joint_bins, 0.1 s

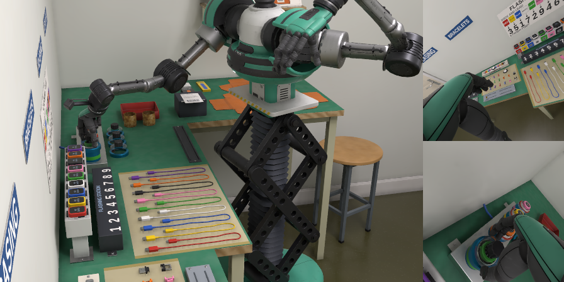R joints 50 3 -34 61 -10 -112 102, 574 -178 902, 0 0 -100, 10 -100 0, 57, tips 13 9 124, 24 82 126, 6 82 126, -9 42 56, -22 41 52. L joints 97 123 -49 119 111 -92 3, 237 477 1278, 0 0 -100, -100 0 0, 96, tips 15 12 123, 21 -106 124, 4 -106 125, -13 -107 122, -28 -104 102. Torso joints 328. Base. Camera 1031 1516 1634, -44 -81 -39, -88 48 0

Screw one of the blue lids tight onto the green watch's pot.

120 142 124 150 137 145 99 163 129 128 128 128 128 128 128 128 128 128 128 130 128 127 130 128 128 128 127 128 128 128 255 128 128 128 128 128 128 128 128 128 128 128 128 128 128 128 128 128 128 128
